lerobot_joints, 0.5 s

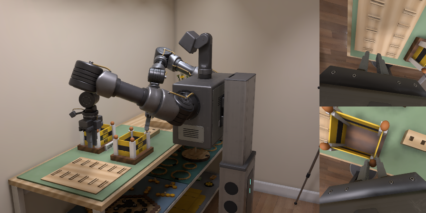R joints 111 14 -102 133 -71 -1 -1, 404 -77 156, 18 10 -98, 50 -87 0, 21. L joints 126 45 -123 121 -72 18 -19, 454 325 191, 0 0 -100, 0 -100 0, 21. Torso joints 689. Base. Camera -464 1445 727, 44 -86 -25, -89 -45 -2
{"right_j1.pos": 111.4, "right_j2.pos": 13.5, "right_j3.pos": -102.0, "right_j4.pos": 132.9, "right_j5.pos": -70.7, "right_j6.pos": -1.3, "right_j7.pos": -0.9, "right_grip.pos": 19, "left_j1.pos": 126.4, "left_j2.pos": 44.9, "left_j3.pos": -122.9, "left_j4.pos": 120.7, "left_j5.pos": -72.4, "left_j6.pos": 18.4, "left_j7.pos": -19.0, "left_grip.pos": 19, "t1.pos": 688.6, "forward.pos": 0.0, "left.pos": 0.0, "turn_left.pos": 0.0}

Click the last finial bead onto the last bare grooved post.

{"right_j1.pos": 109.8, "right_j2.pos": 13.2, "right_j3.pos": -102.9, "right_j4.pos": 132.6, "right_j5.pos": -70.7, "right_j6.pos": -3.4, "right_j7.pos": -1.3, "right_grip.pos": 0, "left_j1.pos": 126.4, "left_j2.pos": 44.9, "left_j3.pos": -122.9, "left_j4.pos": 120.6, "left_j5.pos": -72.4, "left_j6.pos": 18.4, "left_j7.pos": -19.0, "left_grip.pos": 19, "t1.pos": 688.5, "forward.pos": 0.0, "left.pos": 0.0, "turn_left.pos": 0.0}
